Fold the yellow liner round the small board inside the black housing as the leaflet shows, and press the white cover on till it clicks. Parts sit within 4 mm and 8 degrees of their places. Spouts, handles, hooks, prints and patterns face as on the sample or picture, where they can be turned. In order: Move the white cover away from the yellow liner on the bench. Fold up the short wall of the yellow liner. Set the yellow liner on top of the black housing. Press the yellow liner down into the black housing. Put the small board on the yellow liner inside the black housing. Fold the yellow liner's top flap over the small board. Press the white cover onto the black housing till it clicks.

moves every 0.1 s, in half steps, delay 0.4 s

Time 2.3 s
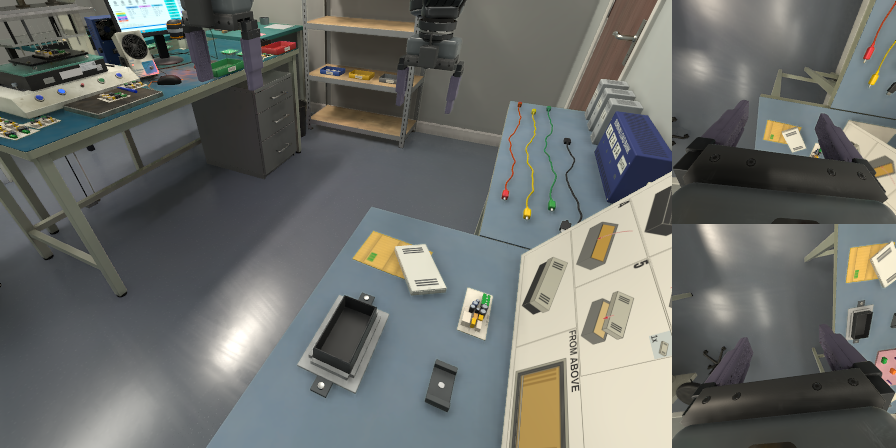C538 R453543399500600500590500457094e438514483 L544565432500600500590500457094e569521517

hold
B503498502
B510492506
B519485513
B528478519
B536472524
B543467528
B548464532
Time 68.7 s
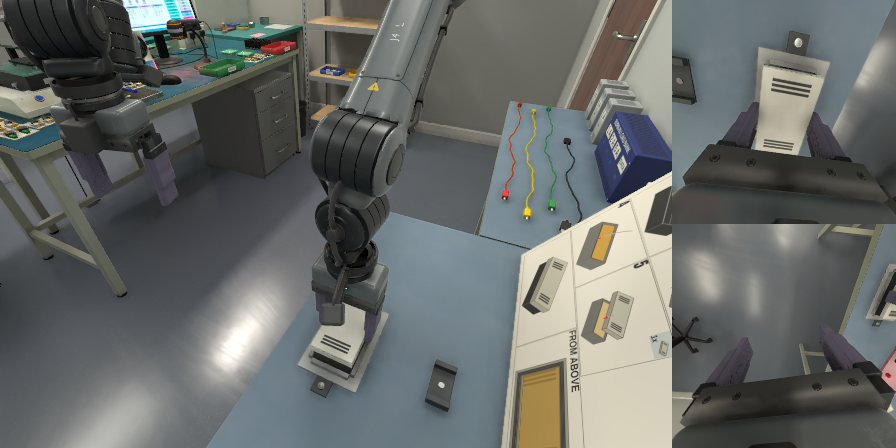C538 R426569352500600500598500482094e390540430 L503615330500600500410500543065e528503385

hold
hold
L501506503500500500529
L501502503
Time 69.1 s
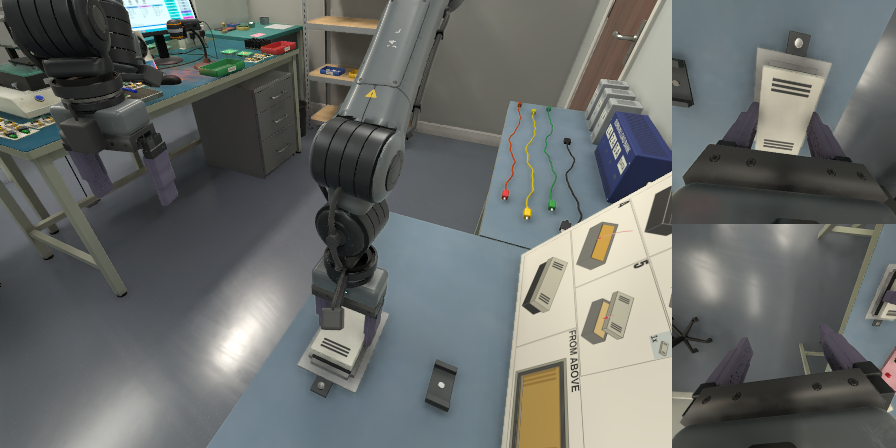C538 R426569352500600500598500482094e390539430 L503617330500600500410500543065e526504385

L501500503
hold
hold
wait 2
L500488500
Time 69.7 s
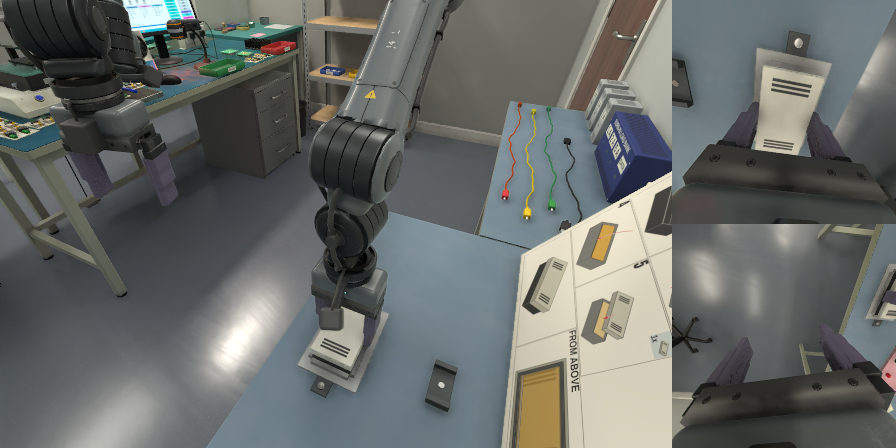C538 R426569352500600500598500482094e390540430 L503617330500600500410500543069e527504385

L500474500
L501452498
L503434499e532458501
L501424498e532452501
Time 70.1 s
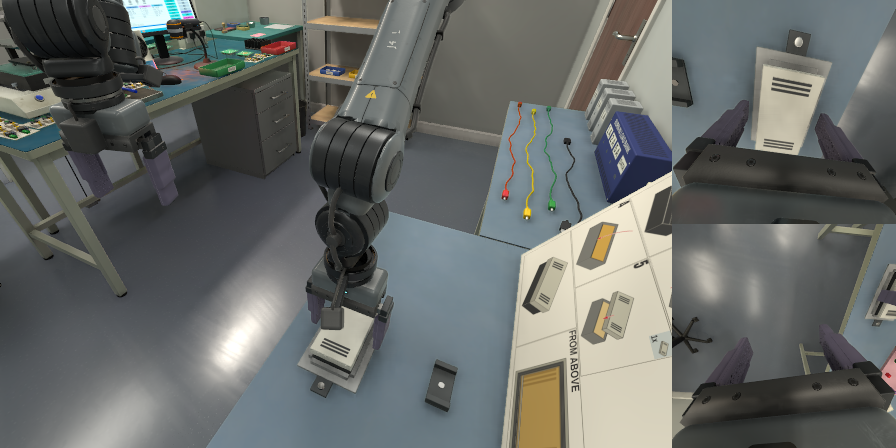C538 R426569352500600500598500482094e390540430 L503617330500600500410500543094e527504385

L500428500
L500446500
L502466501
L499484502
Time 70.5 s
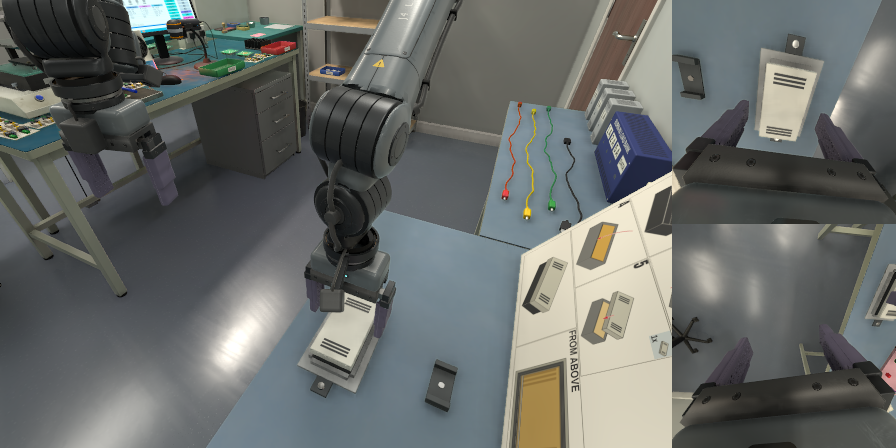C538 R426569352500600500598500482094e390539430 L503607330500600499410500543094e532498385

hold
hold
hold
hold
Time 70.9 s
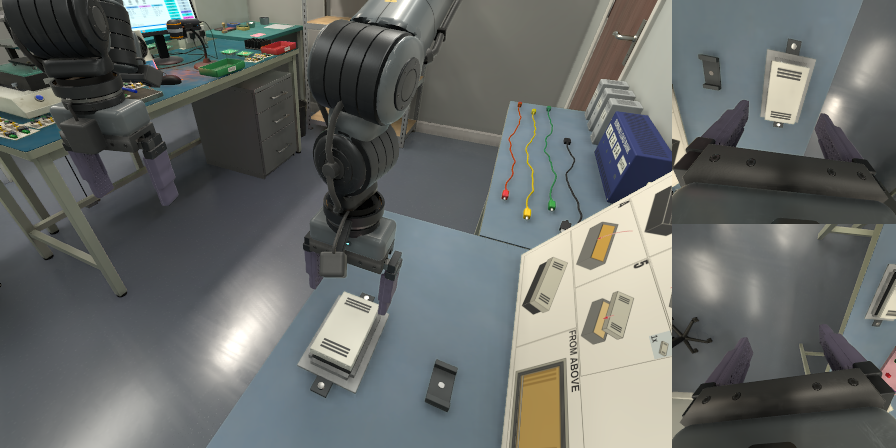C538 R426569352500600500598500482094e390540430 L503595330500600499410500543094e537491385

hold
hold
hold
hold
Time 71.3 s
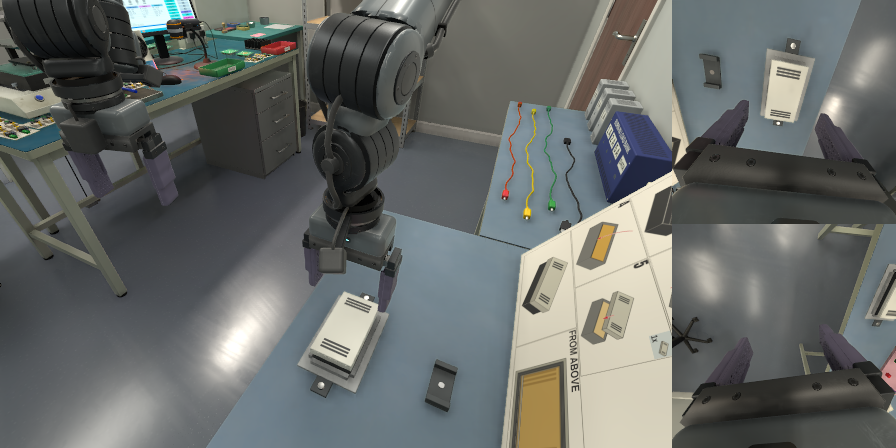C538 R426569352500600500598500482094e390540430 L503594330500600500410500543094e537491385

hold
hold
hold
hold
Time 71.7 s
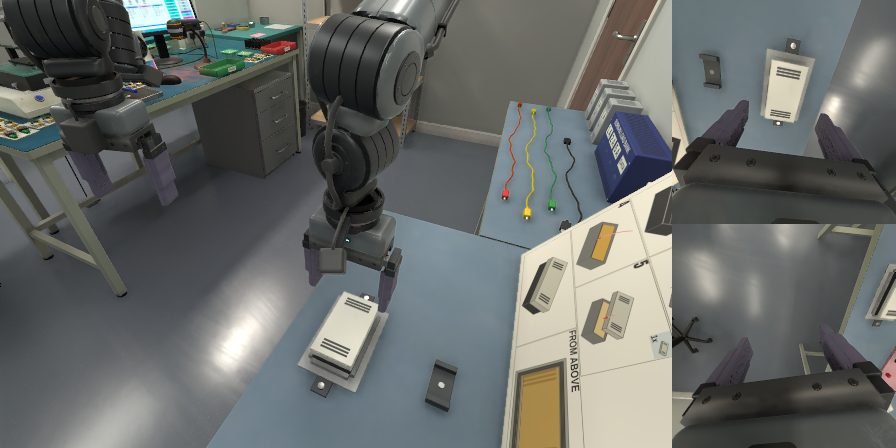C538 R426569352500600500598500482094e390540430 L503594330500600500410500543094e537491385

done
